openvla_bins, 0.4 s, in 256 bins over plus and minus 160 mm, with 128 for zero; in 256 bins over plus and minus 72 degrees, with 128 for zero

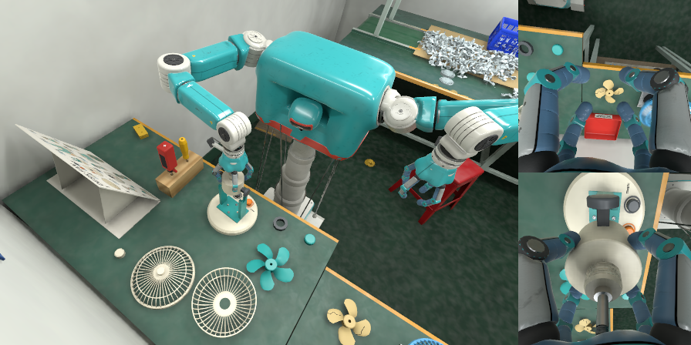R -83 19 855, -9 62 78, 98 -7 16, 65, tips 0 -40 123, 38 0 123, 0 38 123, -40 0 123. L 398 50 685, -8 62 78, 95 -19 24, 44, tips 0 29 123, 29 0 123, 0 -29 123, -29 0 123. Base. Camera 901, 8 -62 -78

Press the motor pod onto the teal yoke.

127 141 145 127 130 133 101 128 128 128 128 128 128 128 128 128 128 128 128 128 128 128 128 128 128 90 128 128 128 128 128 128 128 128 128 128 128 128 128 128 128
